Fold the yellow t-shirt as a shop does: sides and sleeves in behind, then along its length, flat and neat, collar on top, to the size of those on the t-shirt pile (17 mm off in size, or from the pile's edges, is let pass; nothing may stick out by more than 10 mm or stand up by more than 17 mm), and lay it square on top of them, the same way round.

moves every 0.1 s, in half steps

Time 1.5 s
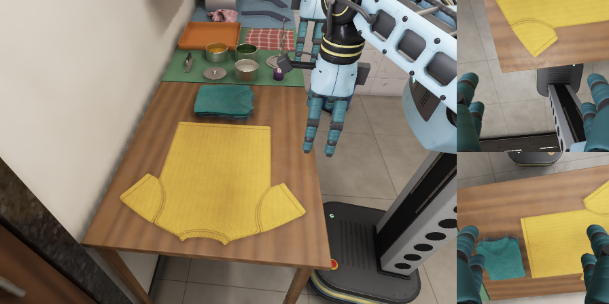C547 R549587418500600500476500403112t519434631i519566631m481566631r481434631e597545477 L542589348500600500524500597112t519566631i519434631m481434631r481566631e583552286

R504500502 L502498502
R512506506
R524516512
R540528518
R550538526
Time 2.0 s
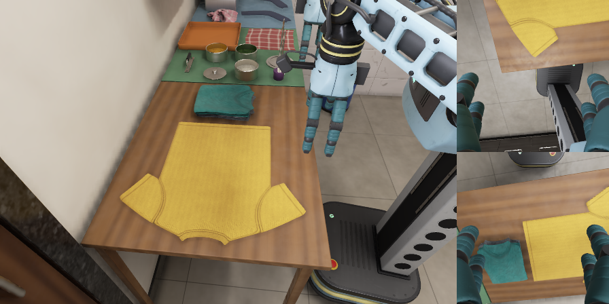C547 R553591420500600500476500403112t519434631i519566631m481566631r481434631e598546480 L542589348500600500524500597112t519566631i519434631m481434631r481566631e583552286

R560544530
R566550532
R572552534e536514554
R574554534
R572552534
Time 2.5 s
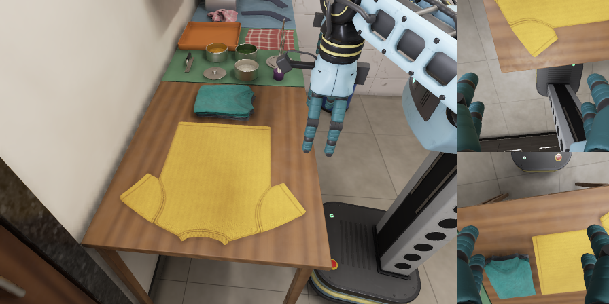C547 R568602427499600500476500403112t519434631i519566631m481566631r481434631e605549492 L542589348500600500524500597112t519566631i519434631m481434631r481566631e583552286

R566550532
R558544528
R550538524
R536526516
R520514508 L504500500
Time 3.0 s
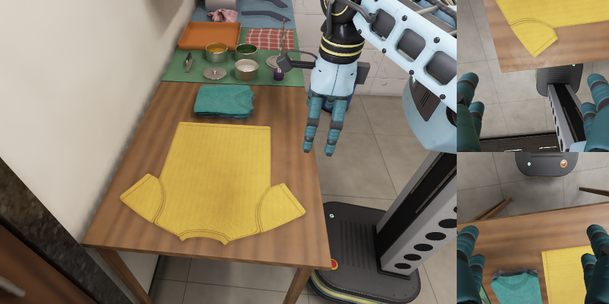C547 R578610432500600500476500403112t519434631i519566631m481566631r481434631e611553500 L542589348500600500524500597112t519566631i519434631m481434631r481566631e583552286

hold
hold
hold
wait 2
R504498502
R506498502
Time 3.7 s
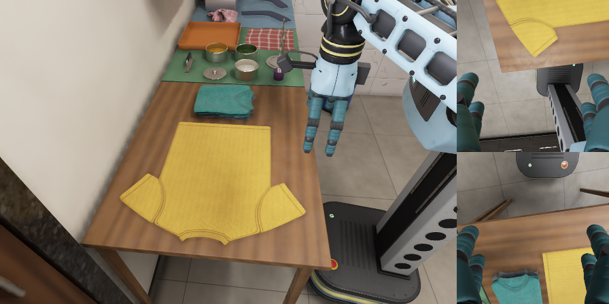C547 R579611432500600500476500403112t519434631i519566631m481566631r481434631e612554501 L542589348500600500524500597112t519566631i519434631m481434631r481566631e583552286

hold
hold
hold
B501500501
B508499504
B519498509
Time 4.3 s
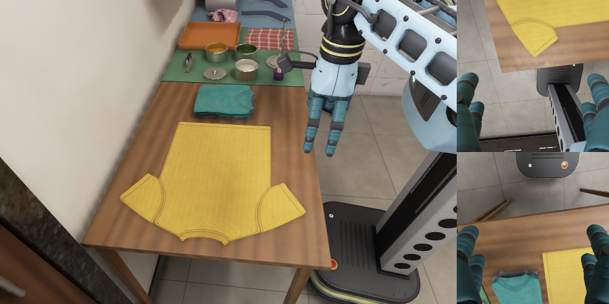C547 R579610432500600500476500403112t519434631i519566631m481566631r481434631e610554501 L542589348500600500524500597112t519566631i519434631m481434631r481566631e582552286

B531498515
B541497521
B548497524
B550497525
B548497524
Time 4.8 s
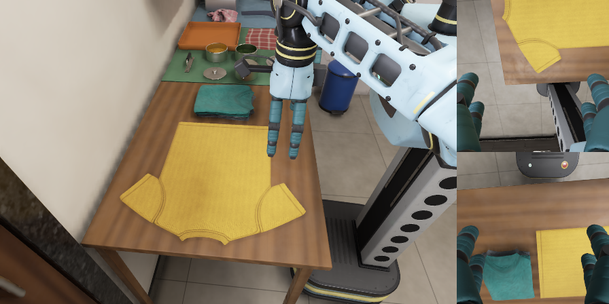C547 R553611433500600500484500401112t519434631i519566631m481566631r481434631e580554504 L522589347500600500516500599112t519566631i519434631m481434631r481566631e569552288

B543497521
B534498517
B522498511
B510499505
hold
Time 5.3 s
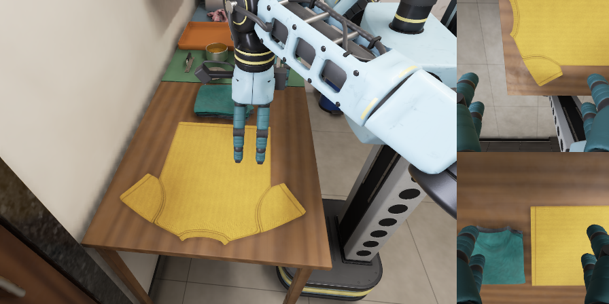C547 R535611433501600500489500401112t519434631i519566631m481566631r481434631e559553506 L510589344501600500511500599112t519566631i519434631m481434631r481566631e560553288

hold
hold
hold
hold
hold
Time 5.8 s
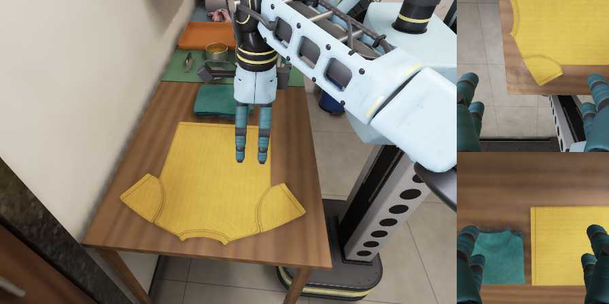C547 R536611433500600500489500401112t519434631i519566631m481566631r481434631e559554505 L510589344500600500511500599112t519566631i519434631m481434631r481566631e559552288

hold
hold
hold
hold
hold
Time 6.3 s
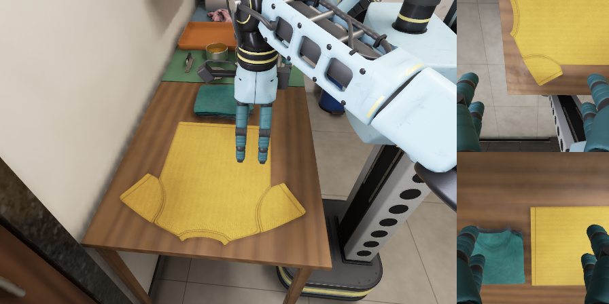C547 R536611433500600500489500401112t519434631i519566631m481566631r481434631e559554505 L510589344500600500511500599112t519566631i519434631m481434631r481566631e559552288

hold
hold
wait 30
R502504500t500504500i500496500m500496500r500504500 L506506502502506500500t500495500i500505500m500505500r500495500
R502508500500500498500t500512500i500488500m500488500r500512500 L508512504502514500500t500488500i500512500m500512500r500488500e496516492
R502512500 L512516504504520500500t500488500i500512500m500512500r500488500e494526488
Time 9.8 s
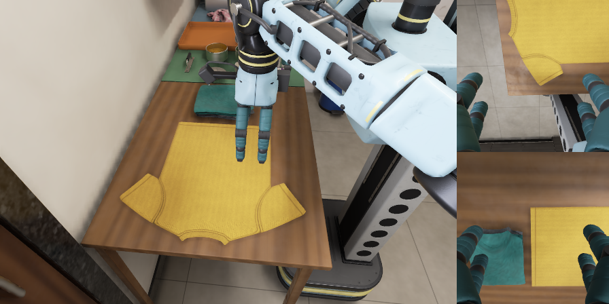C547 R536612433501600500489500401101t519442632i519559632m481559632r481441632e559554505 L511591345500600501516499599101t519558631i519441631m481441631r481559631e559554288

R502512500500500496500t500511500i500489500m500489500r500511500 L512518504504522500500t500489500i500511500m500511500r500489500
R502514500t500511499i500490499m500490499r500510499 L514520504504522502500t500489500i500511500m500511500r500489500
R502514500498500496500t500511500i500489500m500489500r500511500 L516522504504524502500t500489500i500511500m500511500r500489500
R502516500t500511500i500489500m500489500r500511500 L516524506504526502500t500489500i500511500m500511500r500489500
R500518500500500496500t500512500i500488500m500488500r500512500 L516524506506528500500t500489500i500511500m500511500r500489500
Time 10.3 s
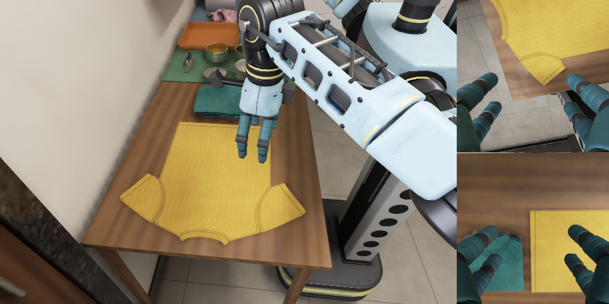C547 R536615432503600500489500401070t519458631i519544631m481544631r481456631e558555505 L514595346500600504534496594069t519542631i519456631m481456631r481544631e559559285

R500518500500500496500t500512500i500489500m500489500r500511500 L518526506506530500500t500489500i500511500m500511500r500489500
R500520498500500496500t500512500i500489500m500489500r500511500 L518528506506532500500t500488500i500511500m500511500r500489500
R502520498500500496500t500512500i500488500m500488500r500512500 L520530506506534500500t500488500i500512500m500512500r500488500
R502520500500500496500t500507500i500488500m500488500r500512500 L520530506506534502500t500490500i500512500m500512500r500488500
R502522500498500496500t500505500i500493500m500493500r500507500 L520532506506536502500t500494500i500505500m500505500r500495500
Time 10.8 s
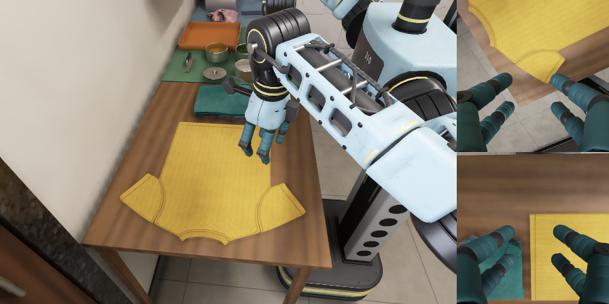C547 R536619432507600500489501401038t519474631i519528631m481528631r481472631e556557505 L517602347501600509556493583037t519525631i519472632m481472632r481528632e561564282

R502522500498500496500t500503500i500494500m500494500r500506500 L520532508508538502500t500497500i500506500m500506500r500494500
R502524500498500496500t500504499i500495499m500495499r500505499 L520534508508538500500t500496499i500505499m500505499r500495499
R502524498500500496500t500511497i500484495m500484495r500516495 L522534508508538500500t500492498i500513497m500513497r500488497
R502524498500500494500t500504499i500494498m500494498r500506498 L522536506506540500500t500500499i500502500m500502500r500498500
R502524498500500494500t500498501i500501501m500501501r500499501 L522536506508542502500t500502500
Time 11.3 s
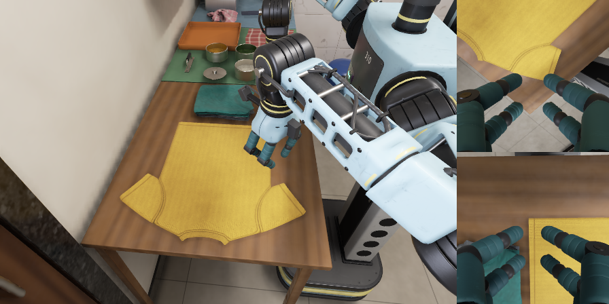C547 R536625431511599499489500401018t519482630i519517629m481517629r481483629e554560504 L522610348503599513578489562023t519520630i519480630m481480630r481520630e563570280

R500526500498500494500e492508496 L522538508508542502500t500504501i500496501m500496501
R500526500498500496500 L524538508508542502500
R502526500498500496500 L524538508508542502500r500501500
R502526500500500494500 L524538508508544500500
R502528498500500494500i500501500m500501500r500499500 L524540508508544500500
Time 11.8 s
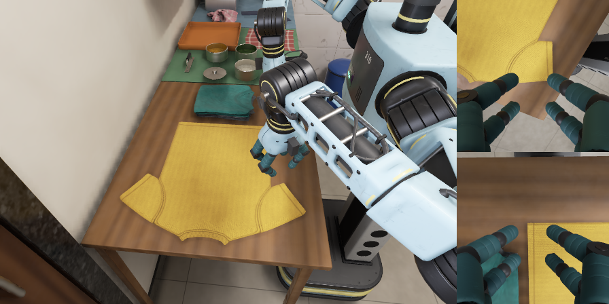C547 R536631431516599498489500401029t519477631i519522631m481522631r481478631e552562503 L526619350507598518594487533030t519523631i519477631m481477631r481523631e565575278

R502528498500500494500 L524540508508544500500
R500528498498500494500 L524540508508544502500
R502528500 L524540508508544502500
R502526500500500496500 L524540510508544502500
R502526500500500494500 L524538510508544502500
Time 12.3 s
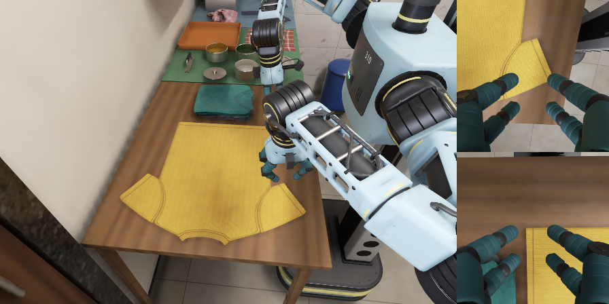C547 R536637431520598498489500401030t519477631i519523631m481523631r481477631e549566502 L531628352513597520599487499030t519523631i519477631m481477631r481523631e566579277

R500526498 L522538508508544502500
R500528498498500494500 L522538508508544500500
R502528500 L522538508508542500500
R502526500498500494500 L522538508508542502500
R502524500 L524536508508540502500
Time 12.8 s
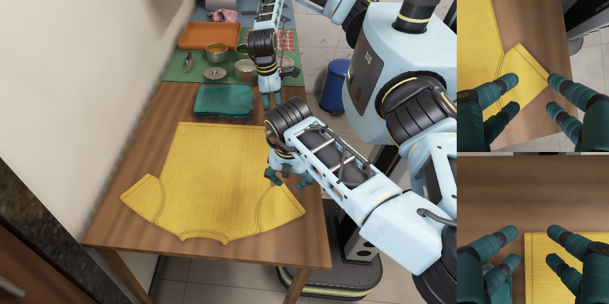C547 R536643430524597497489500401030t519477631i519523631m481523631r481477631e547569501 L536637353519596521593489466030t519523631i519477631m481477631r481523631e566581277

R502524498500502494500e490508490 L522536508508540502500
R502524498 L522534508508540502500
R502524500500500496500 L520534508506538502500
R500522500498500496500 L520532508506536502500
R500522500498500496500 L520532508506536502500
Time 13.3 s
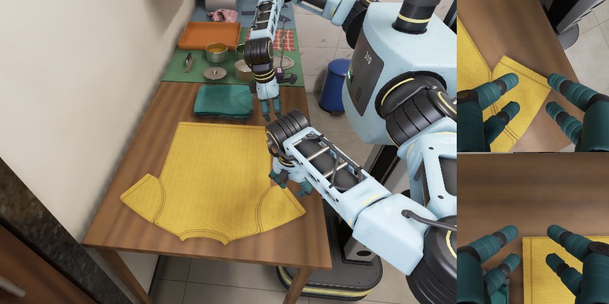C547 R535648430528596497489500401030t519477631i519523631m481523631r481477631e545571500 L540644355524595520580493440030t519523631i519477631m481477631r481523631e564582277

R500520500498500496500 L520530508506534500500
R502520500500500496500 L518528508506534500500e482508504
R502520500500500496500 L516528506506532502500e486508504
R502518500500500496500 L516526506506530502500
R502518498500500496500 L516524506506528502500
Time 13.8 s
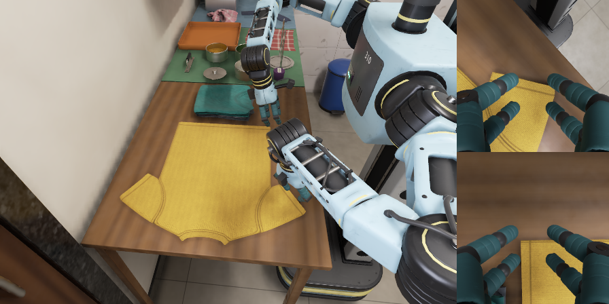C547 R536653430531595497489500401030t519477631i519523631m481523631r481477631e544574499 L544651356528594518562496422030t519523631i519477631m481477631r481523631e560583279

R502516500 L516524506506526500500
R500516500498500498500 L514522506504526500500
R500514500498500498500 L512520504504524500500
R500512500500500496500 L512518506504522502500
R502510500 L512516504504518502500
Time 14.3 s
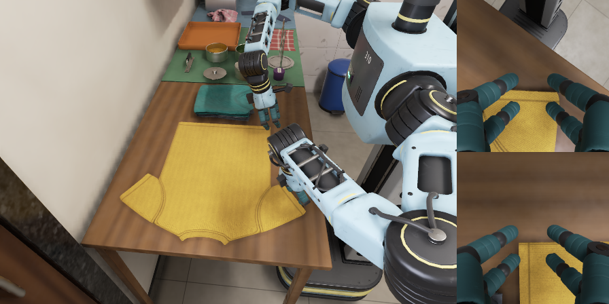C547 R535656429534594496489500401030t519477631i519523631m481523631r481477631e543577498 L546656357531594515547499412030t519523631i519477631m481477631r481523631e557583280

L510512502502512502500
hold
L502500502500502500500
R502500502
hold
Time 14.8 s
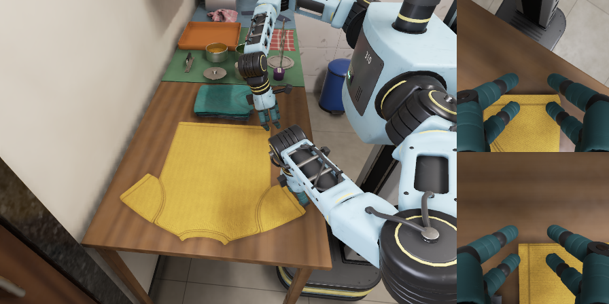C547 R535657429534594497489500401030t519477631i519523631m481523631r481477631e542577498 L547657357531594515543500410030t519523631i519477631m481477631r481523631e556584281

R502502500 L502500500
R502504498 L504504500
R504508498 L504508498
R504512496 L504512496
R506514496 L506514496
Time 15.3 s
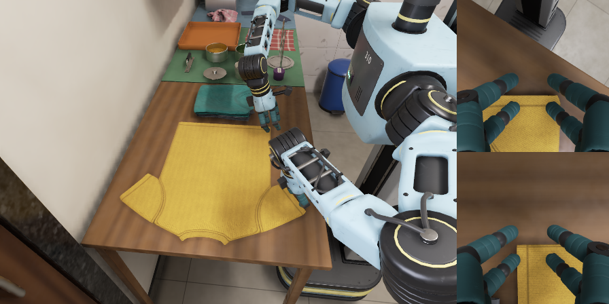C547 R536659429534594497489501401030t519477631i519523631m481523631r481477631e542578497 L547658357531594515543500410030t519523631i519477631m481477631r481523631e556584281

R506514494 L506514494
R506516494 L506514494
R506514494e496506496 L506514496e508514496
R504512496e496500494 L506512496
hold
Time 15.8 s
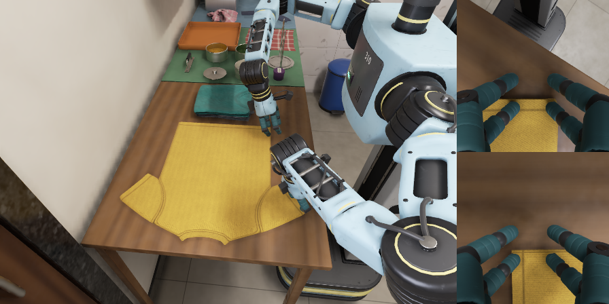C547 R536662427534594497489501401030t519477631i519523631m481523631r481477631e541579496 L548662356531594515543500410030t519523631i519477631m481477631r481523631e557586280

hold
hold
L502500502
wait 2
R502502500 L502500500
R502504500 L502502500
R502506502 L502504500
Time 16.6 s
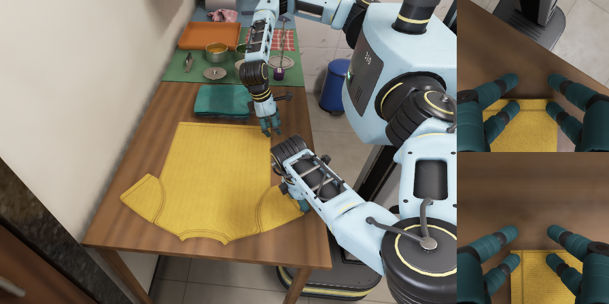C547 R536662427534594497489500401030t519477631i519523631m481523631r481477631e541579495 L548662356531594515543500410030t519523631i519477631m481477631r481523631e558587280

L502504502
R502504502 L502504502
R502504500
R502506500 L502504500
hold
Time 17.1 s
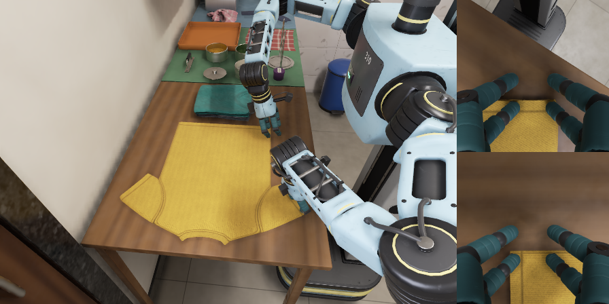C547 R536663427534594497489500401030t519477631i519523631m481523631r481477631e540580495 L548663356531594515543500410030t519523631i519477631m481477631r481523631e557587280

R502506502 L502504502
hold
R502504502
hold
Rm500501500 L502502500
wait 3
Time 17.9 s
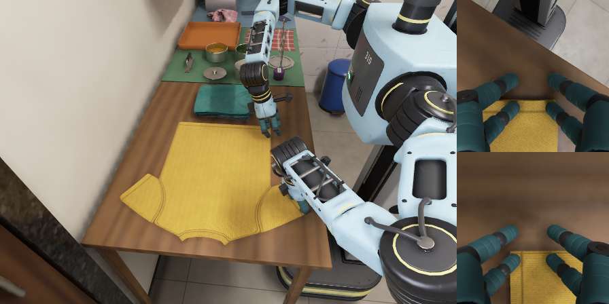C547 R536663427534594497489500401030t519477631i519523631m481523631r481477631e540580495 L548663356531594515543500410030t519523631i519477631m481477631r481523631e557587280

Rt500501500i500499500 Li500501500
R502502498t500506498i500491497m500493498r500508498 Lt500494499i500509498m500508498r500492498
R502502496t500512496i500482494m500483495r500517494 Lt500488496i500519494m500518494r500482494
R502502494t500519492i500471487m500471488r500529487 Lt500480492i500530486m500530487r500470487
R502502494t500501502i500499502m500500502r500501502 Lt500480491i500530484m500531485r500470485
R502500494t500497503i500503503m500503503r500496503 Lt500504503i500492504m500494504r500507504
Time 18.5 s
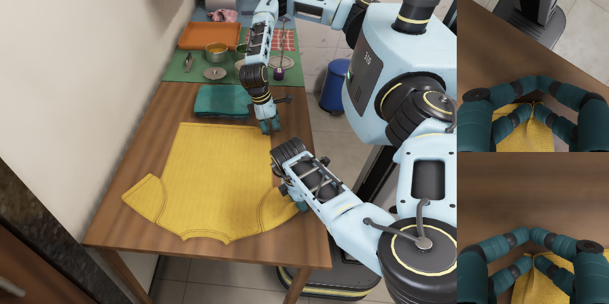C547 R536664426534594497489501401001t519489628i519506627m481510628r481491628e540580494 L548663356531594515543500410000t519508626i519498624m481492627r481508626e557587280

R502500494t500502500i500497500m500492498r500507498 L502500502t500503503i500497504m500501502r500499502
R500500496t500499500i500502501m500501501r500498501 Lt500504504i500490506m500491504r500509504
R500502494t500507497i500490496m500491496r500510496 Lt500499500i500502500m500504499r500497499
R500500494t500499502i500504503m500502503r500493503 Lt500490496i500516493m500516493r500484493
R502500494t500500502i500502503m500501503 Lt500498501i500501502m500501502r500500502
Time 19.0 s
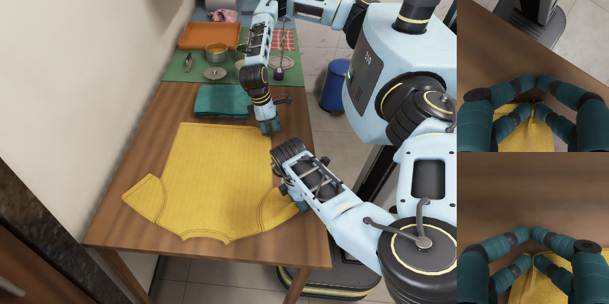C547 R536664425534594497489501401000t519490629i519506628m481508629r481490629e539580493 L548663356531594515543500410000t519509628i519497627m481492628r481508628e557587280

Rt500499503i500502504m500506503 Li500498503m500496503r500504503
Rt500502501 Lt500500502i500498503m500494502r500506502
Rt500504501i500497501 Lt500497501i500501502r500506502
Rt500505500i500495500 Lt500496500i500503501
Rt500505500i500495500 Lt500496500i500504500m500497501
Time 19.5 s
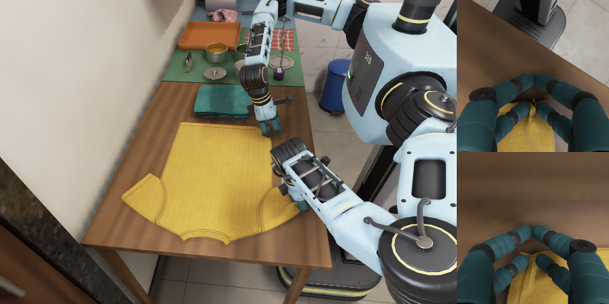C547 R536663424534594497489500401000t519492632i519506632m481511630r481487630e539580493 L548663356531594515543500410000t519508631i519494632m481488630r481511630e557587280

Rt500506499i500494499 Lt500495500i500506500
R502504500t500506499i500494499 Lt500494500
Rt500507499 Lt500494499
Rt500508496i500487494m500493498r500507498 L502504500t500495498i500508497m500502500r500498500
Rt500517490i500474484m500480490r500520491 Lt500486493i500522488m500515494r500485494
Rt500525483i500462471m500468480r500532481 Lt500477486i500535476m500528484r500472484
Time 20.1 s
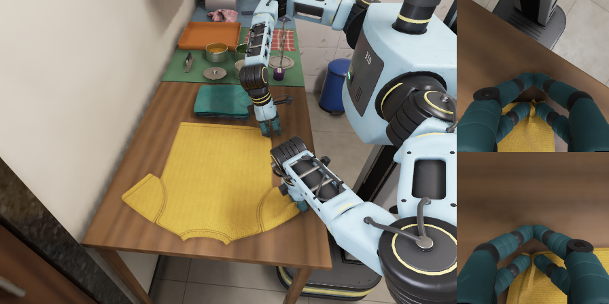C547 R536664424534594497489500401000t519495632i519505633m481507629r481491629e539581492 L548663356531594515543500410000t519506632i519495633m481491629r481509629e557587280

Rt500528481i500458465m500467476r500533477 L502502500t500471480i500542464m500535475r500466475
Rr500533477 Lr500467476
L502500500500498500500
hold
R502502502
hold
L502500502
R502496502498498498500 L502490502500504500500
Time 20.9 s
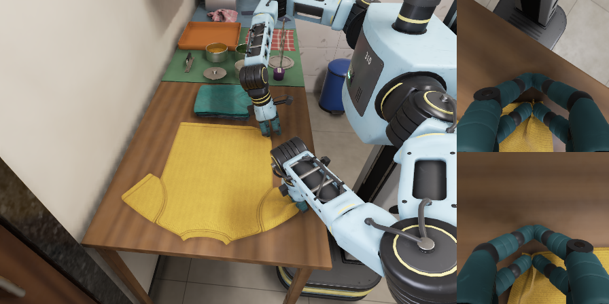C547 R536664424534594497489500401000t519496631i519505632m481507629r481491629e539581492 L548663356531594515544500410000t519504631i519495633m481492629r481507629e557587280

R500490502 L500478500500510498500
R498484502498498496500 L498466500500512498500
R498480502 L496460500500514498500
R496480502498500496500 L492456502500516498500
R494478502 L486452502500518498500
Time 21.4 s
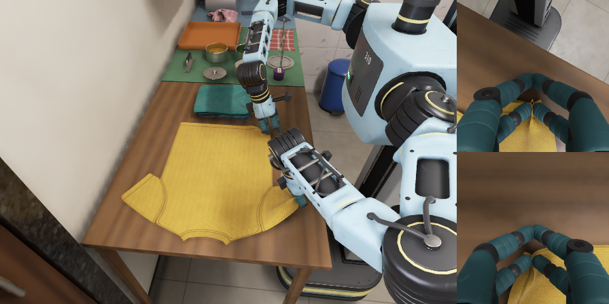C547 R536660424536593496490499401000t519496631i519505632m481507629r481491629e539580493 L547657355533594513536500407000t519504631i519495633m481492629r481507629e557585280

R490478502500500496500 L478448502500520498500
R488476502500500496500 L472446502500520498500
R486476504500500494500 L466446504500522498500
R484476504 L458448504500522498500
R480478504500500494500 L450450504500524498500e460470528
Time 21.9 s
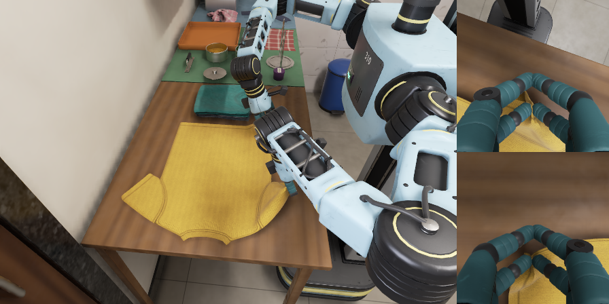C547 R532655425539592496490500401000t519496631i519505632m481507629r481491629e540579493 L541645356536593507521500402000t519504631i519495633m481493629r481506629e552581283

R476478502498500494500 L444452506500524498500e460466528
R474480504498500494500 L440456506500524498500
R472482504 L436462506500522500500
R472484504500500496500 L434468506500522500500
R472486504500500496500 L434474508500522500500
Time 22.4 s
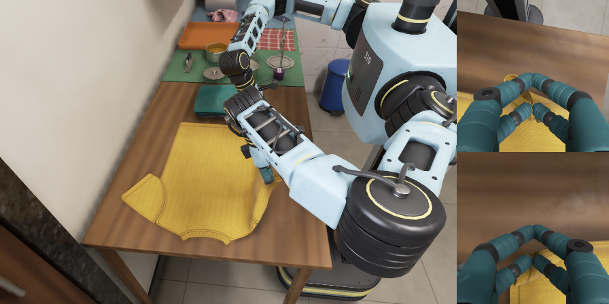C547 R526651425543590495490499401000t519496631i519505632m481507629r481491629e539579492 L527636356538593501503500400000t519504631i519495633m481493629r481506628e543575290

R474490504500500494500e492498484 L436480508500520500500
R474492504 L438486508500518500500
R476494504500500496500 L442492506500516500500
R478496504 L448496504500516500500
R482498504500500498500 L454498504500514500500
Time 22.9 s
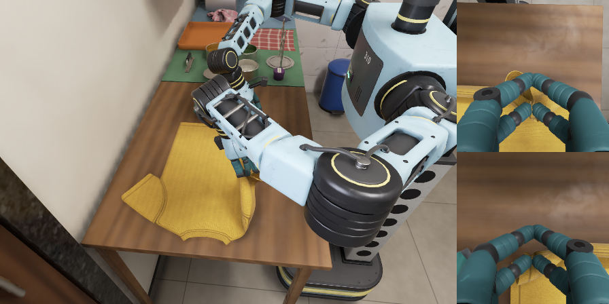C547 R520649426546588495490500401000t519496631i519505632m481507629r481491629e537579489 L513633358539592496489500401000t519504631i519495633m481493629r481506628e535574298

R484498502500500498500 L462500504500512500500
R490498502 L476500504500508502500
hold
hold
hold
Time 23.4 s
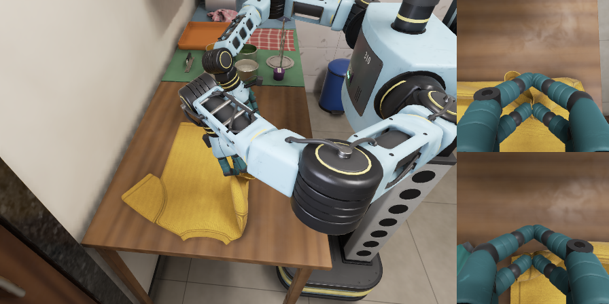C547 R518649426547588495490500401000t519496631i519505632m481507629r481491629e537579488 L507633358538592494484500401000t519504631i519495633m481493629r481506628e533574301

hold
hold
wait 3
R498500502500500498500 L494500502500504498500
R492500502498500496500 L482500504500506498500e486494520
R486500502498500494500 L470502504498510498500
